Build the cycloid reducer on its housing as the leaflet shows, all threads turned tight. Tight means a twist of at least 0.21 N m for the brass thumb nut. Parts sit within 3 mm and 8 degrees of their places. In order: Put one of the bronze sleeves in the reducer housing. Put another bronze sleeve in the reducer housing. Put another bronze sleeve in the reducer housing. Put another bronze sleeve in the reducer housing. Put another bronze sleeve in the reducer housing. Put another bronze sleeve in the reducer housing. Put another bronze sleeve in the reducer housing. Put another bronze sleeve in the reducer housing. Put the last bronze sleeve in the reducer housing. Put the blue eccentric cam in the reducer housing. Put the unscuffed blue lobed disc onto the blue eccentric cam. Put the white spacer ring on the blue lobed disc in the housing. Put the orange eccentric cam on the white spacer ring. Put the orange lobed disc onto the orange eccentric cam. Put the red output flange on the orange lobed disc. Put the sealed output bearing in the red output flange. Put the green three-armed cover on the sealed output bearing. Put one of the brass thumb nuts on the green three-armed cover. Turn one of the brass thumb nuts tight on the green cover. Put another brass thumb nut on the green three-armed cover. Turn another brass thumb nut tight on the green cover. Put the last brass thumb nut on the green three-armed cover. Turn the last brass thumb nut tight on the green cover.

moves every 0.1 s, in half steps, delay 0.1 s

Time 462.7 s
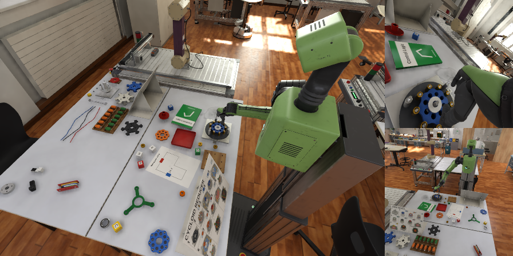C548 R556736483500600500479500598032t516515608i515580609m506544574r490540566e633676438

B485500537
R499498497 B480499551
R499498497500498500500 B475499563
B472498570
B470498575
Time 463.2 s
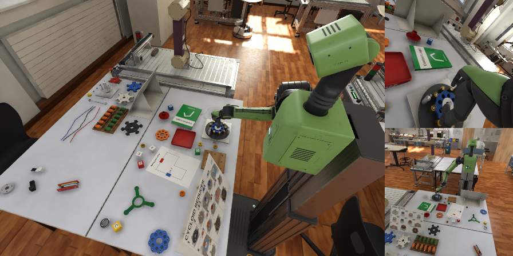C548 R546736473500600500466500594032t516515608i515580609m506544574r490540566e628676439

R498500499 B470498577
B471498574
R500500500 B473498569
B476498561
B480499548
